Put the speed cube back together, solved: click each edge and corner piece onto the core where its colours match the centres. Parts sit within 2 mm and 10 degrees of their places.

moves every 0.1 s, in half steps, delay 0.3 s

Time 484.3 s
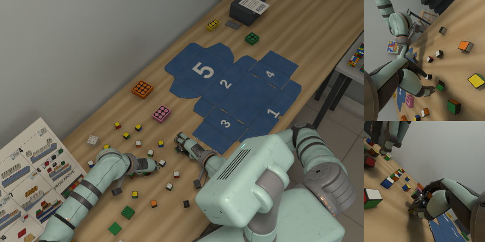C558 R495790402466583545447444563050t513514604i520576605m504576605e592764398 L466786379493594534402500481017t513482604i513440605m505464562e413742298

R519440510471484474500e512424540
R539448507473472473500
R558462507475464476500
R568482507477460475500
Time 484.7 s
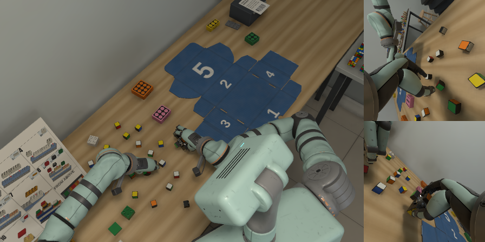C558 R496782404476593529438463569050t514511604i520574605m505573605e590757403 L466786379493594534402500481017t513482604i513440605m505464562e413742298

R566498505480458475500
R552508504485466479500
R537512501490476485500
R520508502494486492500
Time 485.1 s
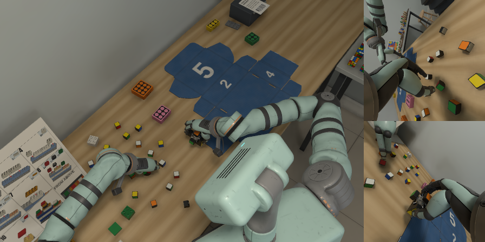C558 R509776405491599507416489552050t514511604i521574605m507573605e603738409 L466785379493594534402500481017t513482604i513440605m505464562e413742298

hold
hold
R500498497
hold
